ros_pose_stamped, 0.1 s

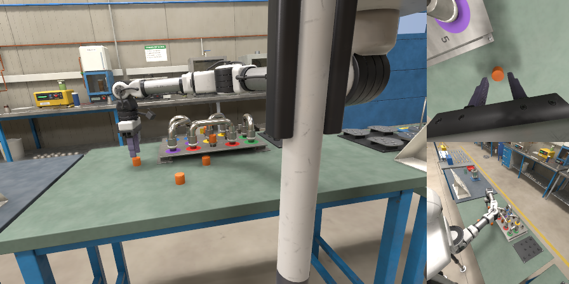R 696 473 53, -1 0 -100, -99 12 1, 42. Base. Camera -150 311 313, 95 -15 -29, -17 -98 -6
pose: {position: {x: 0.6962, y: 0.4729, z: 0.0532}, orientation: {x: 0.664, y: -0.747, z: -0.002, w: 0.004}}
gripper: {position: 0.0419}
base: {forward: 0.0000, left: 0.0000, turn_left: 0.000}

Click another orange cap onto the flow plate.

pose: {position: {x: 0.6952, y: 0.4734, z: 0.0353}, orientation: {x: 0.665, y: -0.747, z: -0.002, w: 0.004}}
base: {forward: -0.0001, left: 0.0002, turn_left: 0.000}
